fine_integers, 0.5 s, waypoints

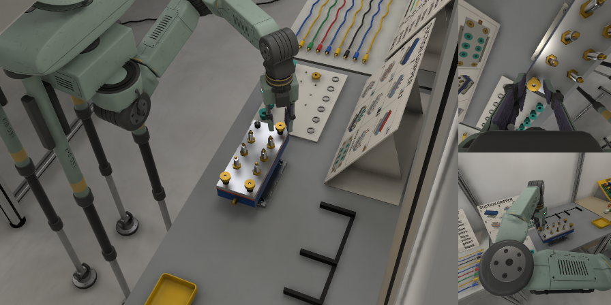R 589 173 969, 0 0 -100, -78 -63 0, 32. Base. Camera 1073 -720 2029, -39 53 -75, 85 52 -8
58857,17314,96862,28334,-13513,32,3229,0,0,0

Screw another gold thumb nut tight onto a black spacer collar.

58863,17307,96848,28278,-13625,30,930,-6,15,0
